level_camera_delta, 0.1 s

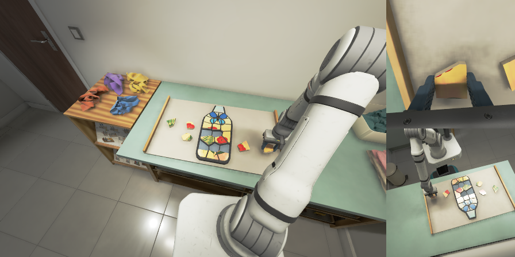R 395 685 411, 1 100 0, -98 1 22, 47. Base. Camera 739, 0 79 62, 100 0 0

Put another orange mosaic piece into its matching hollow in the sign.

R489484501500483500483 B500500500
